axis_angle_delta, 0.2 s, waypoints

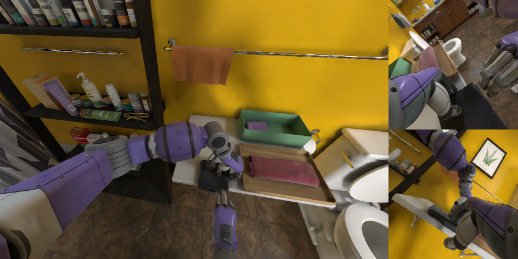R 333 -49 18, 72 1 -70, 70 0 72, 44, tips 15 17 124, 23 76 125, 6 76 125, -10 40 66. L 437 -75 32, 0 17 -98, 0 98 17, 34, tips 15 -22 124, 24 -71 126, 6 -71 125, -10 -41 65. Base. Head 9 45. Camera 174 13 534, 70 11 -70, 16 -99 0

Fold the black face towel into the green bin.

right rotation: -0.92 -0.38 -0.08 0.3; gripper: 4.5; thumb: 0.0 0.0 0.0; index: 0.0 0.0 0.0; middle: 0.0 0.0 0.0; ring: 0.0 0.0 0.0
left position: 0.0 -0.6 0.0; gripper: 3.5; thumb: 0.0 0.0 0.0; index: 0.0 -0.2 0.0; middle: 0.1 -0.1 0.0; ring: 0.0 0.0 0.0
base: 0.0 0.0 0.0
head: 0.1 0.0
